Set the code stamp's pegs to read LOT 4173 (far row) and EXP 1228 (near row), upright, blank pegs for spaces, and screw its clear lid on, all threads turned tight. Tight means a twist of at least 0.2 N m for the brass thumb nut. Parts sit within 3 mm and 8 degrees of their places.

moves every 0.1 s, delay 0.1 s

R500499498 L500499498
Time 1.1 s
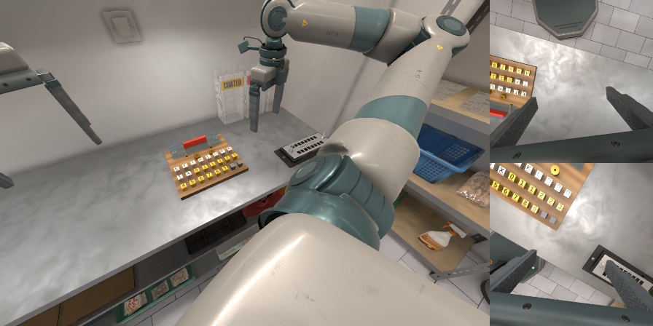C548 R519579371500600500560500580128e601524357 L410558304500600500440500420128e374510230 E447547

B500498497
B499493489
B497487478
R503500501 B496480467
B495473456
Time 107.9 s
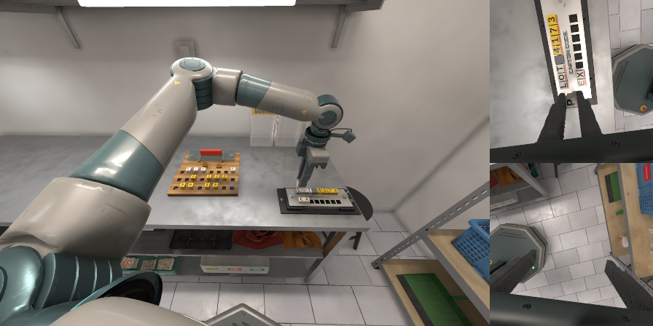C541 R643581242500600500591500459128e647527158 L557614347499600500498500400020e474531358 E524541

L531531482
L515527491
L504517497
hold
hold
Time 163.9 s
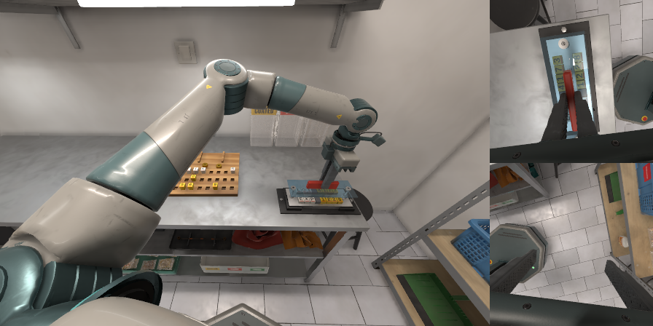C541 R643581242500600500591500459128e647526158 L573615348500600500498500400013e489531352 E524541

L499499499500501500500
hold
hold
hold
L499500500
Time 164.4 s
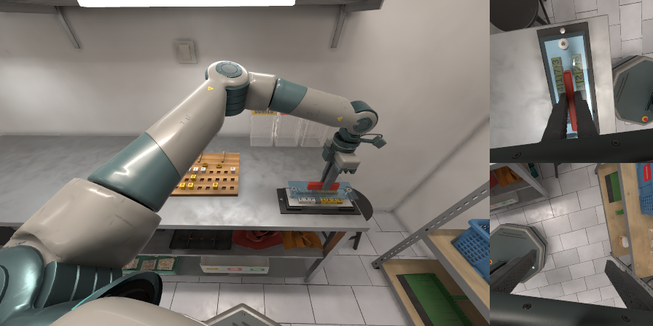C541 R643581242500600500591500459128e647526158 L573615348500600500497500400013e489531352 E524541

L498501500
L498503499
L498505499
L498506499
L499506500
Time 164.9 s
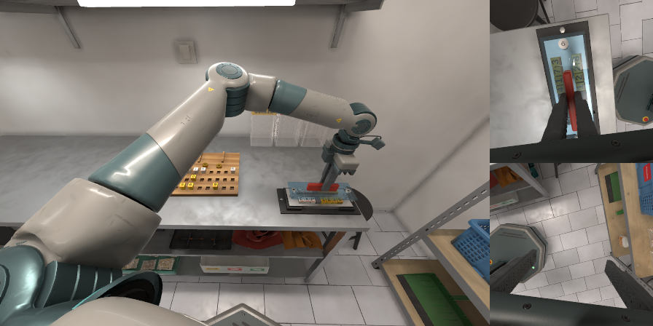C541 R643581242500600500591500459128e647526158 L573617348500600500497500400013e489532353 E524541

L499505500
L499505499
L499506499
L499506499
L499506499
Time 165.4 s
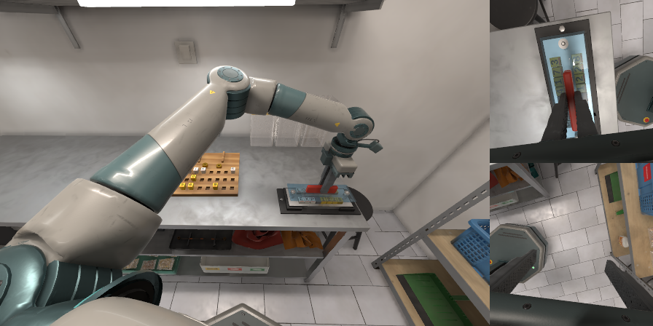C541 R643581242500600500591500459128e647526158 L573620348500600500497500400013e490534353 E524541

L499505499
L498505500500500500527
hold
hold
hold
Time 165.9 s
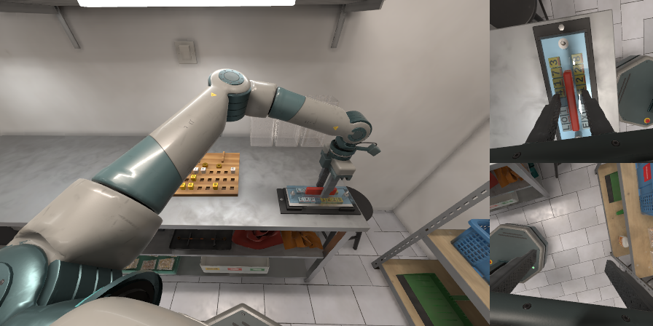C541 R643581242500600500591500459128e647526158 L573622348500600500497500400040e490535353 E524541

L499499499
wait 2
L499487499
L495477501
L477473509
L456477517500499500500
L437486525500494500500
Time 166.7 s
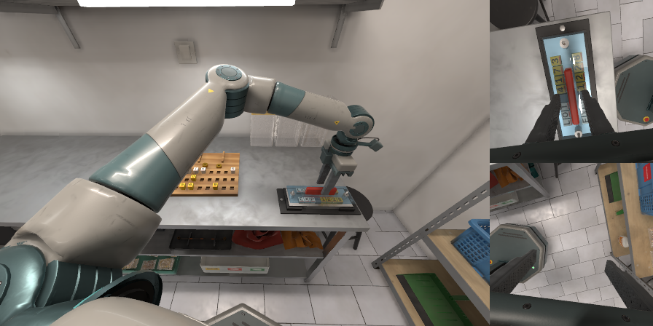C541 R643582242500600500591500459128e647526158 L571617349500600500497500400040e487532353 E524541

L427492529499488500500e430491517
L423497531499482500500e428493514
L422499531499477500500e428494510
L422499531500473500500e428496506
L422499530500470501500e429497502
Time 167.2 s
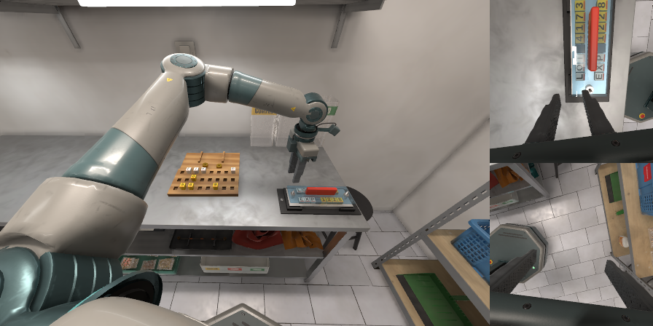C541 R643581242500600500591500459128e647526158 L544614360501600500514500401040e460528360 E524541

L422499530500468501500e430498498
L421499531500467501500e431499494
L422499531500466500500e432501491
L421499531500466500500e434503488
L422499531500466500500e437505486
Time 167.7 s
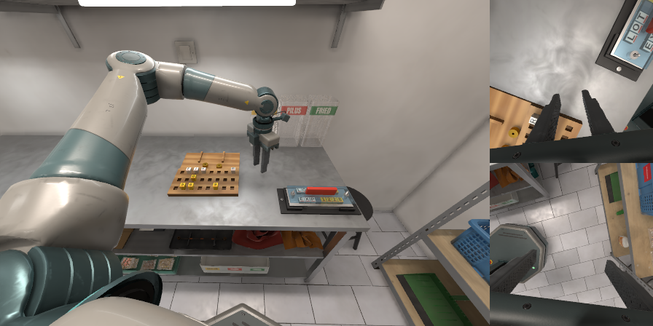C541 R643581242500600500591500459128e647526158 L510613375501600500560500420040e425527358 E524541

L422500531499467501500e441506484
L422500531500468501500e444507482
L422500531500470501500e446509480
L422502530500472500500e449511479
L423505530500475500500e455513480
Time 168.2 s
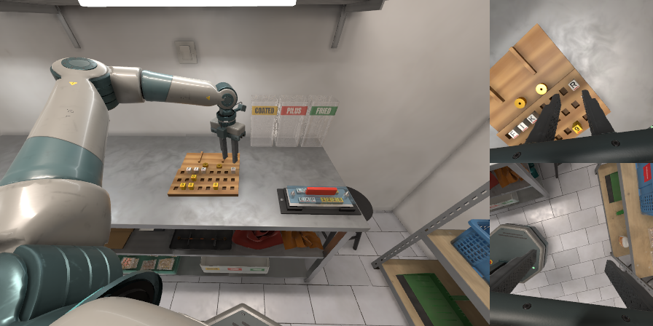C541 R643581242500600500591500459128e648527158 L479614387500600500589500454040e401530350 E524541

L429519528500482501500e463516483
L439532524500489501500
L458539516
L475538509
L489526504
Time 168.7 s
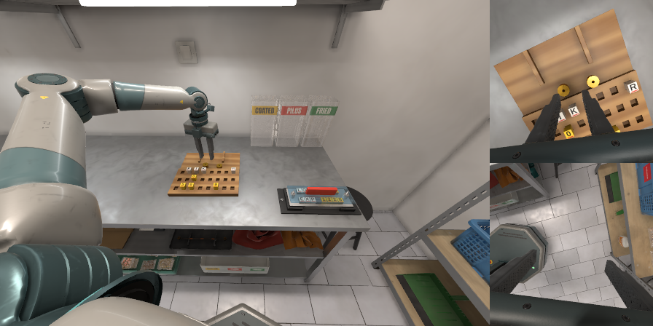C541 R643581242500600500591500459128e648527158 L454624398500600499596499473040e390538345 E524541

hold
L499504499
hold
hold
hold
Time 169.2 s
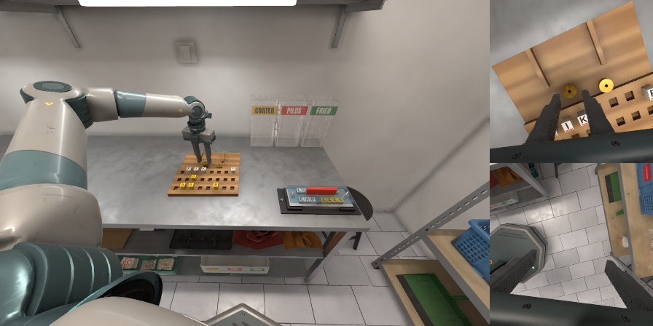C541 R643581242500600500591500459128e648527158 L453629398500600500596500474040e389539346 E524541

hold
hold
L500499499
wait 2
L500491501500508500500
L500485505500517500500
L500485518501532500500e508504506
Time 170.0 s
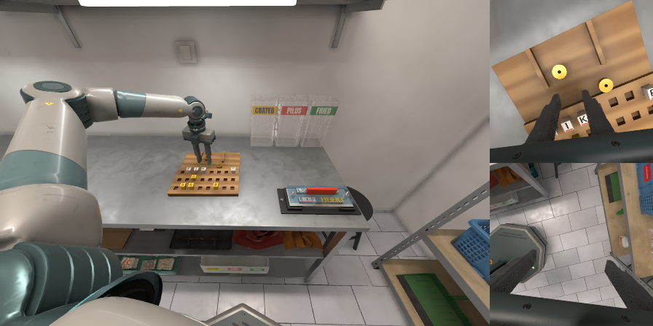C541 R643581242500600500591500459128e648527158 L453628398500600500595500470040e390539345 E524541

L499491531500545500500e515510511
L499501536500549500500e520512514
L499511530500544500500e519512513
L499513519501532500500e513510509
L499509509501519500500e508504505
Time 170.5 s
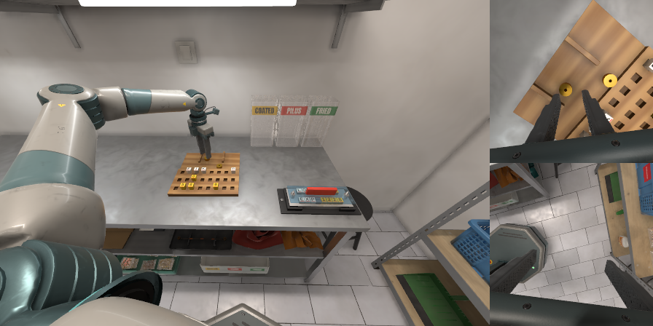C541 R643581242500600500591500459128e648527158 L453626409500600499567500426040e395542349 E524541

Le503503502
hold
hold
hold
L499506499
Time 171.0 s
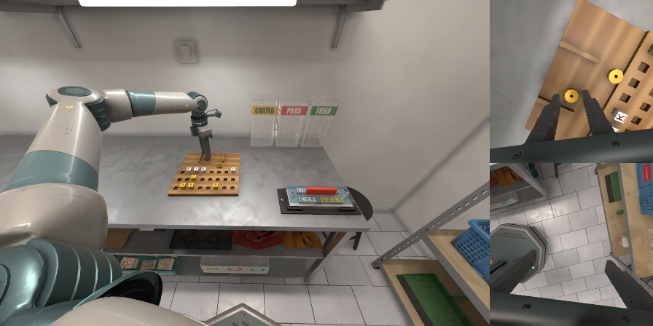C541 R643581242500600500591500459128e648527158 L453629411500600500554500416040e396543350 E524541

L499511498
L499515498
L499516499
L499511499
L499506499
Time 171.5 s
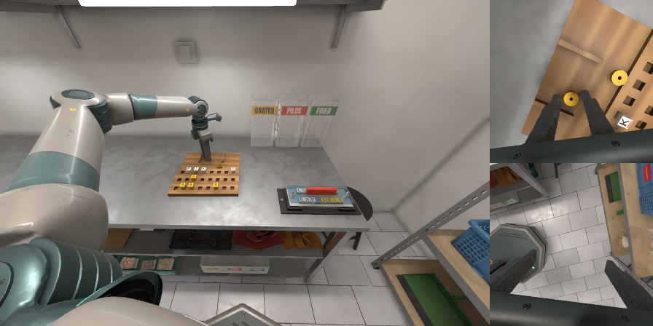C541 R643581242500600500591500459128e648527158 L452634411500600500554500416040e396546350 E524541

hold
L499500499500500499460
hold
hold
L500499500500500500500
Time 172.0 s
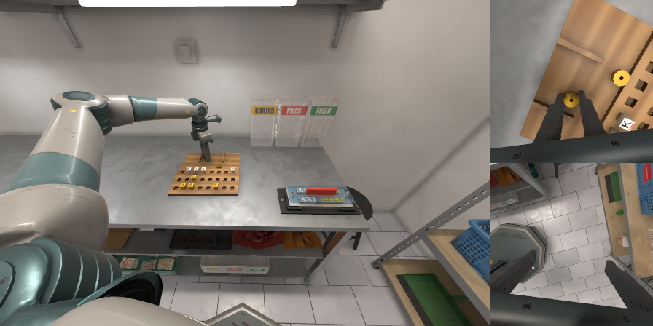C541 R643581242500600500591500459128e648527158 L452635411500600500554500416026e396546350 E524541

hold
hold
hold
L500487499
L501473498
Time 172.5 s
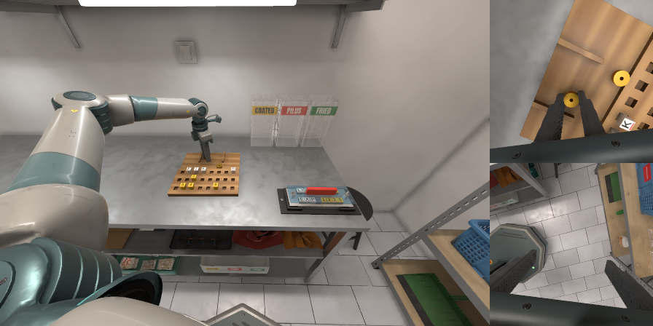C541 R643581242500600500591500459128e648527158 L452634411500600500554500416026e396546350 E524541

L507453494e500478497
L516440488500498500500
L533443477500488500500
L549455466499477500500
L561473459499465500500
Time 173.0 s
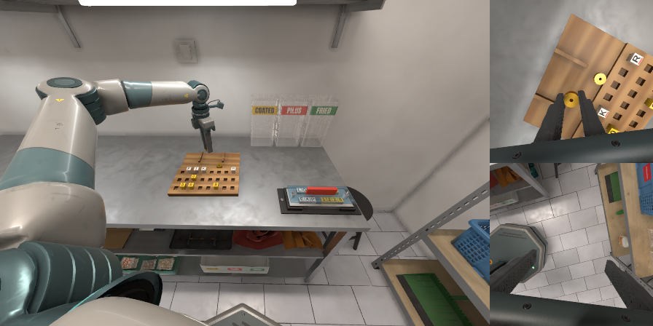C541 R643581242500600500591500459128e648527158 L461614405501600501563500422026e397536350 E524541

L567486455499458500500e532481512
L568495453499452500500e537482513
L568498453500449500500e543482514
L566499454500448500500e545484513
L565499455500447499500e548484512
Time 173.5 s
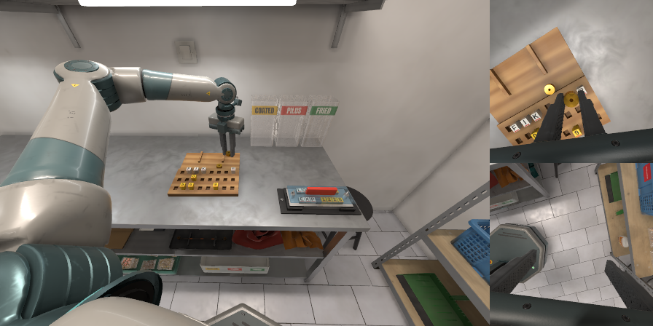C541 R643581242500600500591500459128e648527158 L489611387499600501597501476026e412529354 E524541

L564499455499447499500e552484511
L565499455499446499500e557482509
L567499454500446499500
L569499453500447500500
L570499453500450499500
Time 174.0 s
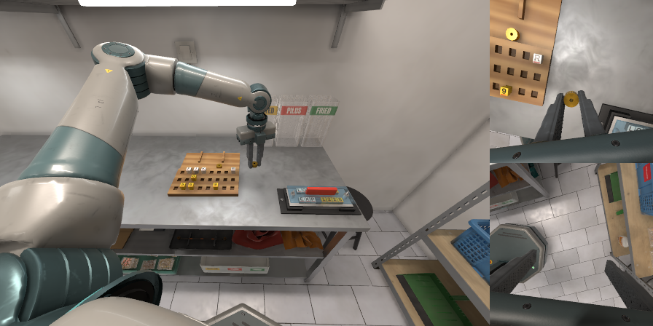C541 R643581242500600500591500459128e647527158 L516611369499600500587500549026e435521358 E524541

L570499452500453499500
L567504453500462499500
L563510456500473499500
L550517465499484499500e558503494
L532522477e540508497
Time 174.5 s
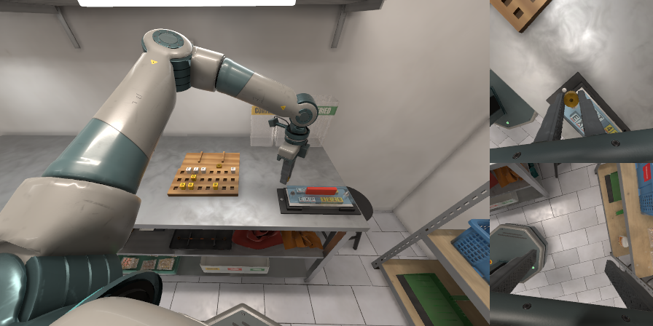C541 R643581242500600500591500459128e647527158 L541613353499600501555500583026e458518357 E524541

L515519489e522509499
L504512495500499499500e510508501
L500505498
hold
hold
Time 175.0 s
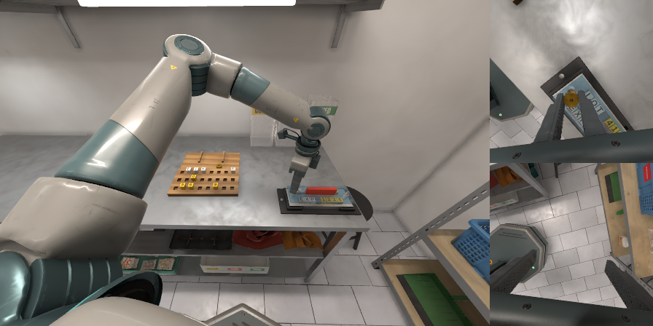C541 R643581242500600500591500459128e647527158 L547619348500600500551500586026e468520356 E524541

hold
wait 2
L498499500
L497499500
hold
hold
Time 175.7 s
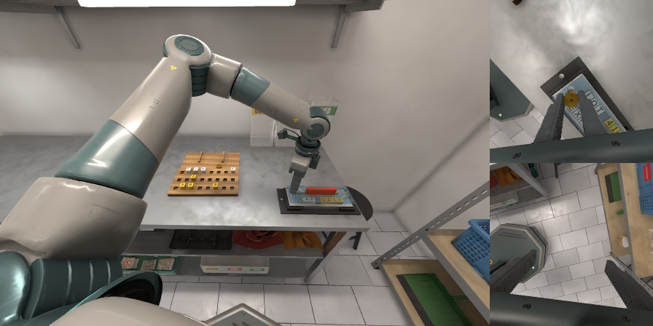C541 R643582242500600500591500459128e647527158 L546620348500600500551500586026e468520356 E524541

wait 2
L499500500
L499501500
L498503500
L498505500
L498506499
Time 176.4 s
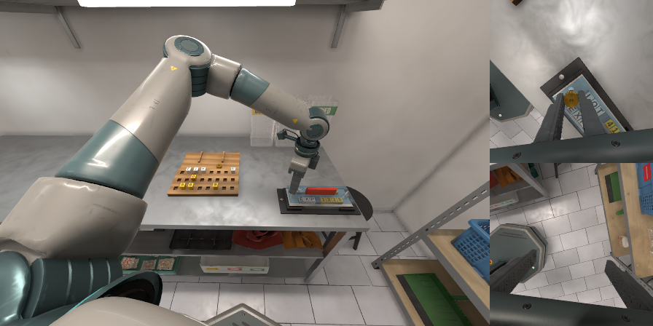C541 R643581242500600500591500459128e647527158 L546620349500600500551500586026e468520356 E524541

L499506499
L499508499
L499499500
hold
hold
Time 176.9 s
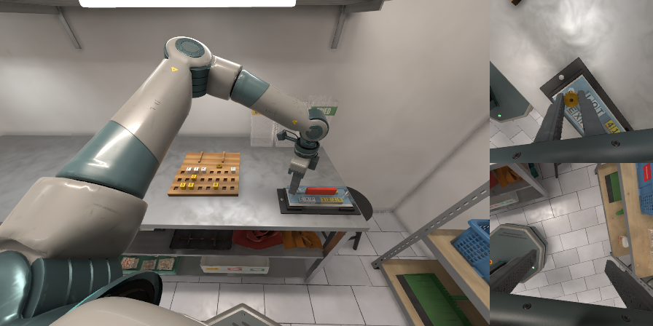C541 R643582242500600500591500459128e647527158 L546621349500600500551500586026e468521357 E524541

hold
hold
hold
L499500499
hold
L499501499
L499502499
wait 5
L499501499
L500501499
L499501498
L498502498
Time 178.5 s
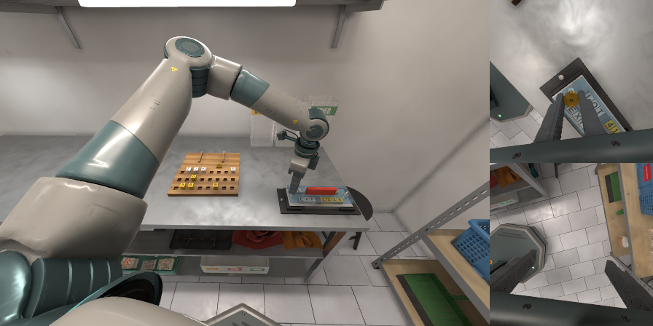C541 R643581242500600500591500459128e647527158 L546621349500600500551500586026e468521356 E524541

hold
L497501499
L497501500
hold
L498501500
